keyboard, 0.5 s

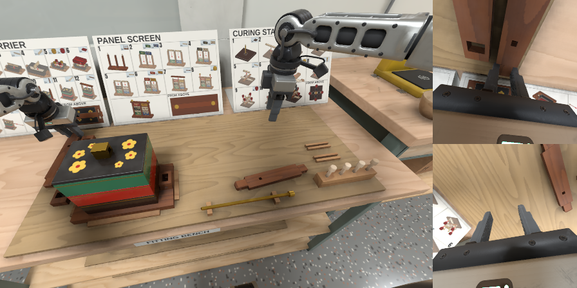R 161 313 437, 0 100 0, -8 0 -100, 50. L -481 420 452, -5 95 30, -99 0 -16, 21. Base. Head -10 46. Camera 447, 0 72 69, 100 0 0

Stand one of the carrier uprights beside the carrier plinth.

L> d3 r33 s4 i2 e3 l3 x21
